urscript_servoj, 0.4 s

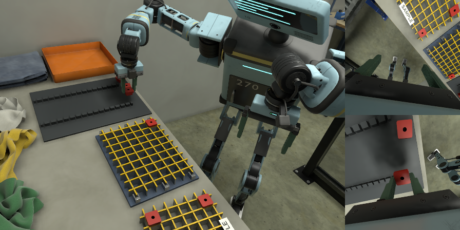R joints 93 110 -70 126 93 -81 -36, 294 -518 83, -1 -1 -100, -80 60 0, 37. L joints 133 15 -78 78 99 -107 65, 540 59 257, 0 0 -100, 0 -100 0, 110. Torso joints 361. Base. Camera 1146 19 730, -74 -28 -61, -42 90 10
servoj([1.6309, 1.9278, -1.2271, 2.1976, 1.6313, -1.4067, -0.6292]) # right
rq_move(169) # right
servoj([2.3210, 0.2701, -1.3655, 1.3664, 1.7329, -1.8691, 1.1429]) # left
rq_move(0) # left
set_torso([0.361])
set_base([0.000, 0.000, 0.0000])

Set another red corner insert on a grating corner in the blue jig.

servoj([1.6076, 1.5901, -1.0823, 2.0173, 1.5641, -1.5723, -0.5112]) # right
rq_move(191) # right
servoj([2.3206, 0.2710, -1.3652, 1.3672, 1.7332, -1.8688, 1.1429]) # left
set_base([0.000, 0.000, -0.0001])
